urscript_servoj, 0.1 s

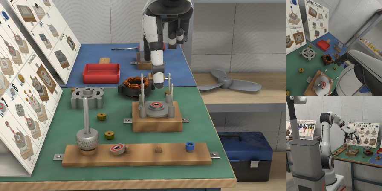R joints -14 19 89 -71 105 81, 614 -10 144, 0 -6 -100, -4 -100 6, 136, tips 21 -16 175, 33 146 178, 9 149 178, -14 57 94, -30 56 85. Torso joints 397. Camera 729 882 450, -9 -92 -39, -100 10 0
servoj([-0.2498, 0.3309, 1.5532, -1.2419, 1.8267, 1.4166])
rq_move(0)
set_thumb([0.021, -0.016, 0.175])
set_index([0.033, 0.146, 0.178])
set_middle([0.009, 0.149, 0.178])
set_ring([-0.014, 0.057, 0.094])
set_little([-0.030, 0.056, 0.085])
set_torso([0.397])

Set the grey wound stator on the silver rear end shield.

servoj([-0.2382, 0.3155, 1.5727, -1.2300, 1.7862, 1.4062])
set_thumb([0.021, -0.013, 0.175])
set_index([0.034, 0.147, 0.177])
set_middle([0.009, 0.148, 0.178])
set_ring([-0.014, 0.058, 0.094])
